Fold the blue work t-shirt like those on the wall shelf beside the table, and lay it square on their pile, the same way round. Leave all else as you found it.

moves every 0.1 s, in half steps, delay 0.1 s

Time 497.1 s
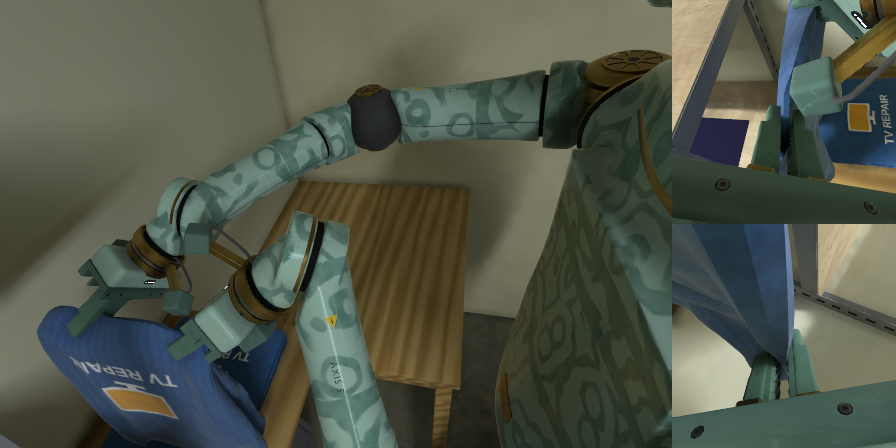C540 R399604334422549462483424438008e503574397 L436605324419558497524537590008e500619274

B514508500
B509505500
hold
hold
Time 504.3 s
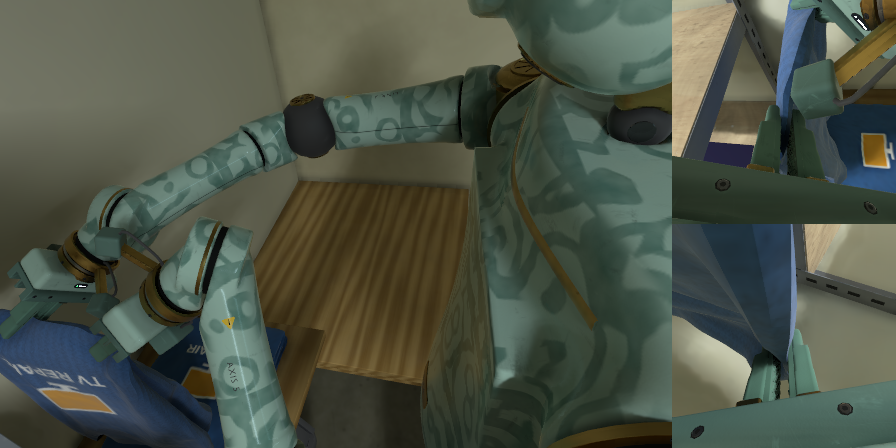C540 R376604335421546459484420442008e479576399 L413606325418557495524542588008e476620276

R496504480490500504500 L496504480492500502500
R496508482492500502500 L496510482494500502500
R496516484 L498518484
R496524486 L498526486
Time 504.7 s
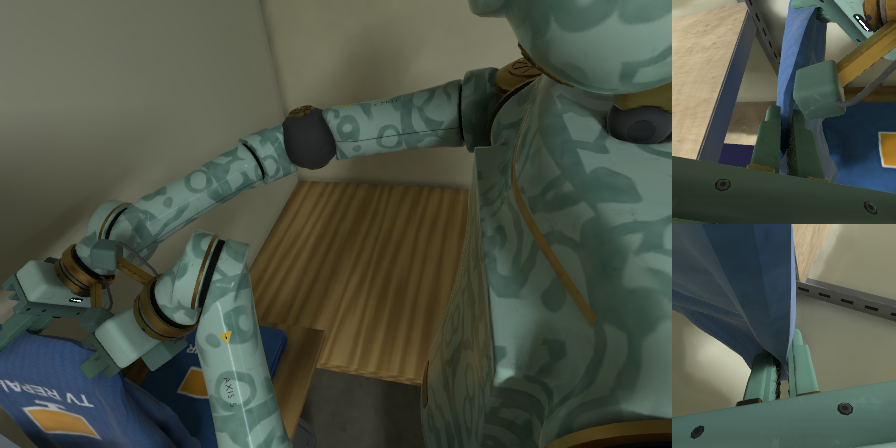C540 R375606330420541456486416447008e478580395 L411608320417556492523547585008e476622271

R498530490 L500530492e498504470
R500532494 L500532494e498504472
R502532500 L502532500
R504532506502500500500 L504532506
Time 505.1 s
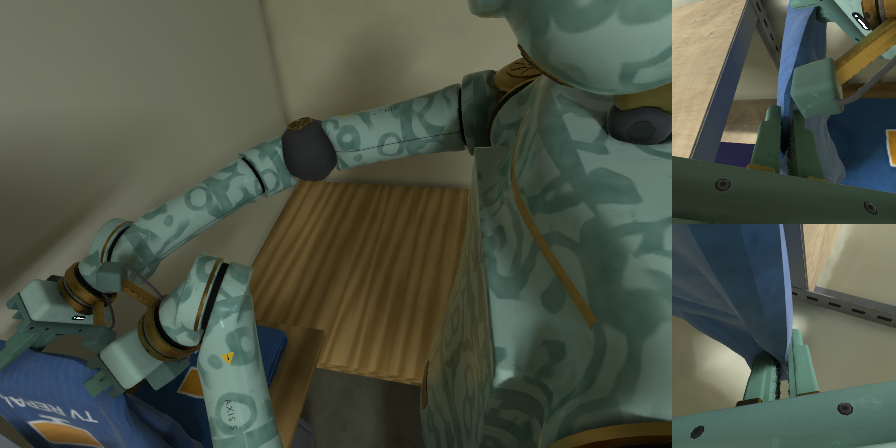C540 R374612328420541456485416447008e478582393 L411613318417556492523547585008e475622266

R504530510504500500500 L504530512502500500500
R506530514504500500500 L506530514
R506528516504500500500 L506528514502500500500
R506526518504500498500 L506526516
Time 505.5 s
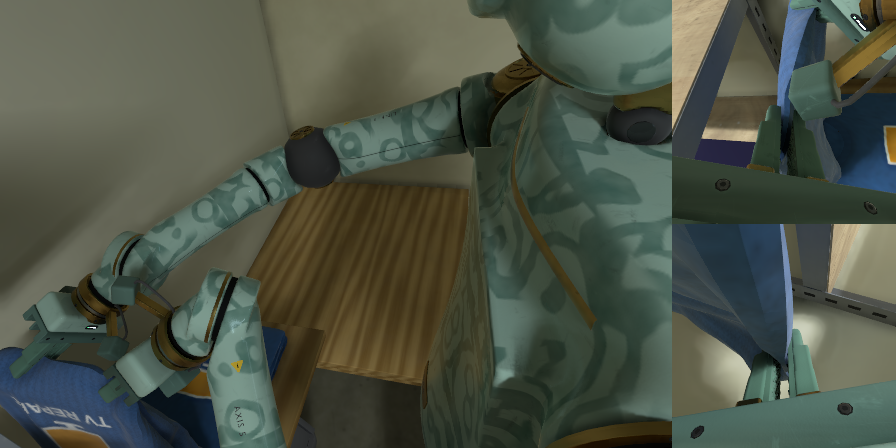C540 R374619330420543457485418445008e479586393 L411620320417556492523546586008e477624265

R508524520504500498500 L508524520502500500500
R508522522504500498500 L510522522502500500500
R508522524506500498500 L510520526502500500500
R508522526506500500500 L508520528502500500500
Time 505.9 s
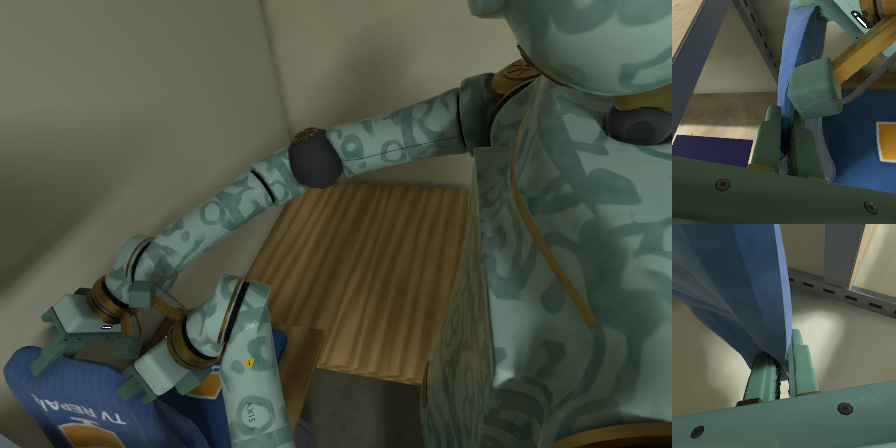C540 R376624334421545459484420443008e480587395 L413626324418556493523545587008e478625266

R510522528506500500500 L510520528e500496512
R510520528504500498500 L510520526502500500500
R510518526504500498500 L510520526502500498500
R508520524506500498500 L508522526502500498500
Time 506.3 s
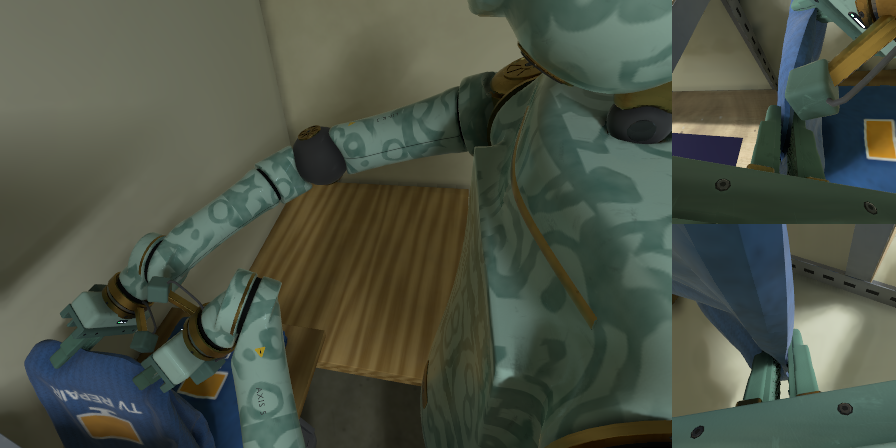C540 R377629340421548461483422439008e481588399 L414630330418556494523543587008e478624269

R508522526506500500500 L508520524502500500500
R508522524506500500500 L508520524504500500500
R508522522504500498500 L510522524
R508520522504500498500 L508520522
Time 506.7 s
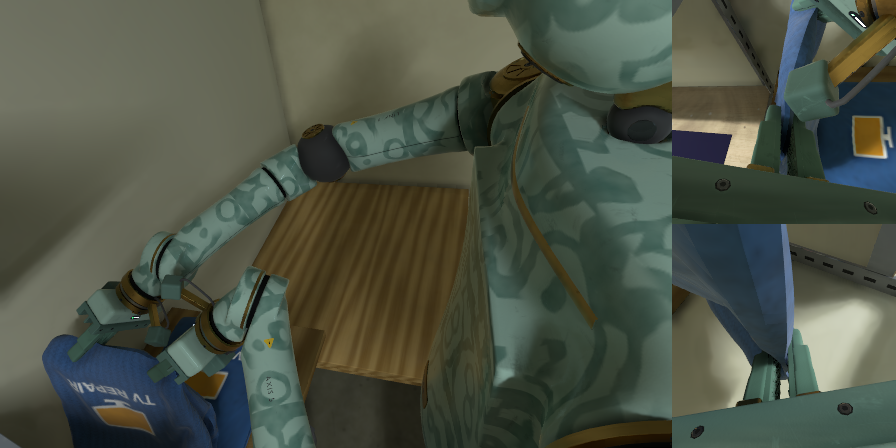C540 R379634345422550463483425436008e483589402 L415635336418557495523541588008e480625272

R508520524506500498500 L508520522502502500500
R508520522 L508518522
R508518520504500498500 L508518520502500500500
R508518520506500498500 L506518520
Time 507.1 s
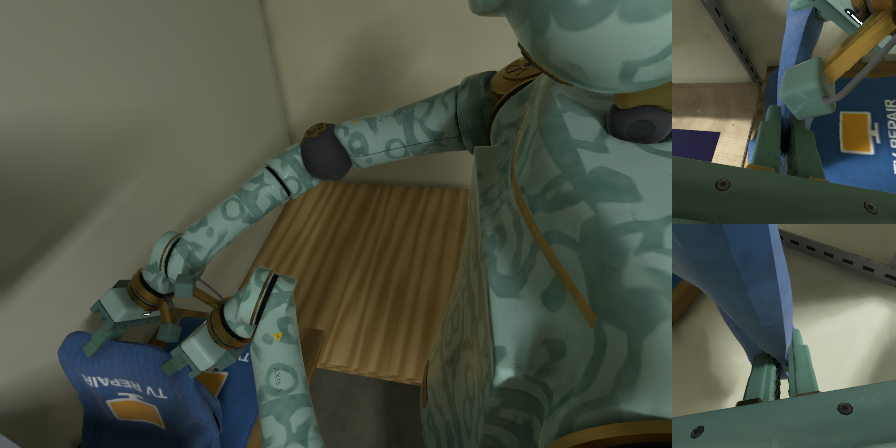C540 R380638350422552464482427434008e484590404 L417640341418558496524540588008e481625275

R506518520506500500500 L508520520502500500500
R506518520504500500500 L508518520
R508518520504500498500 L508518518502500498500
R508518518506500498500 L506516518e496494510
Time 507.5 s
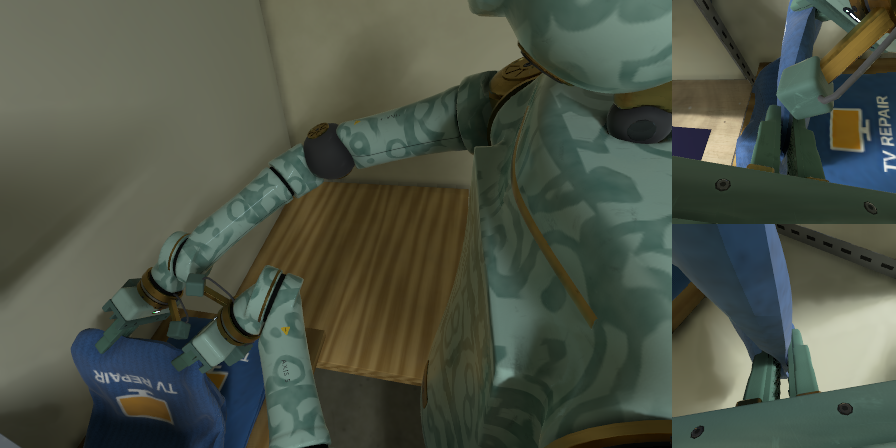C540 R381642355423554466481430431008e485591406 L418644345418558496524539589008e482625278

R506516518 L506514518502500500500
R504514516504500500500 L506514516502500500500
R504508510 L504508510
hold
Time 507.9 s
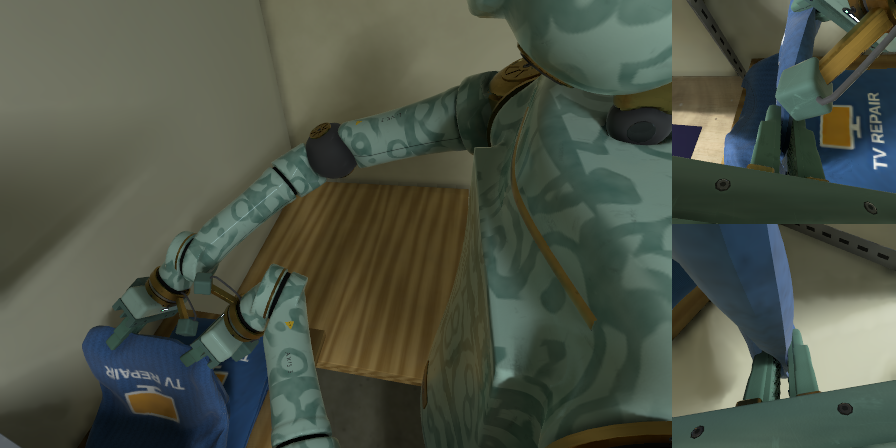C540 R382646359423555468481432429008e486592407 L419647349419558497524538590008e481624281

hold
hold
hold
hold
hold
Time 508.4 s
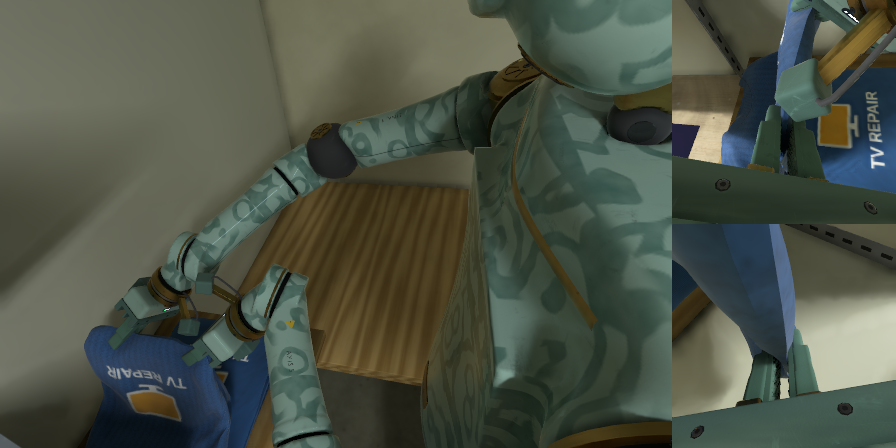C540 R382647359423556468481433429008e486592407 L419648349419559497524537590008e482624281

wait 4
R500498500
hold
Re500504506 Le500514500
Re500510510 L502498500e500522500
R502498500e500514512 Le498526502
Re500512512 Le498526504
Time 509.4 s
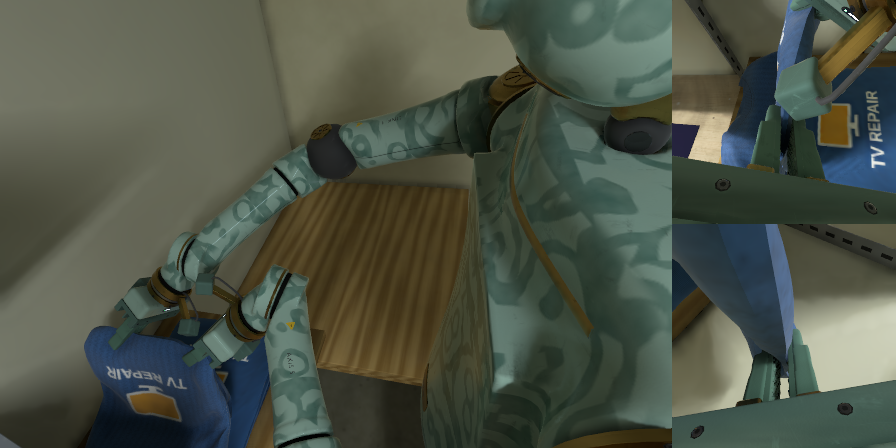C540 R382647359423556468481433429008e486593408 L419648349419559497524537590008e481626281

Re498514512 L502496500e498532506
R500498500e498516512 Le498534506
Re498518512 Le498536508
Re498518512 Le498538510
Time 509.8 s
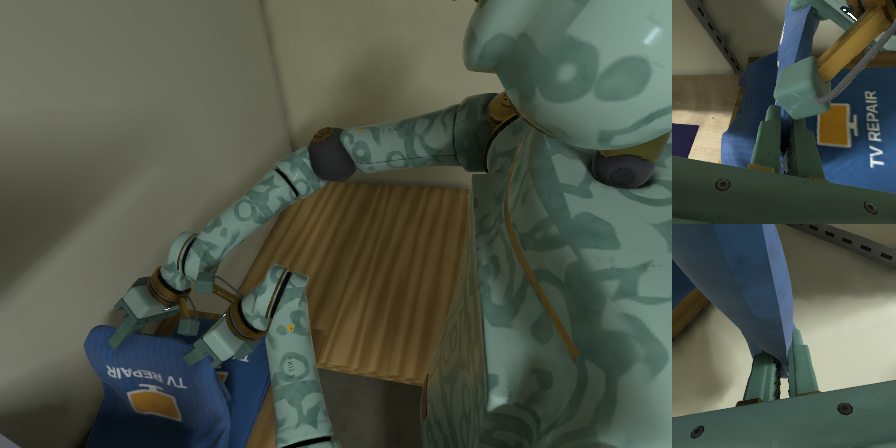C540 R382647359423556468481433429008e485596411 L419648349419559498524537590008e481632283

Re498520512 Le498538510
Re498520510 Le500538512
Re498518510 Le498534512
Re498518508 Le498534512
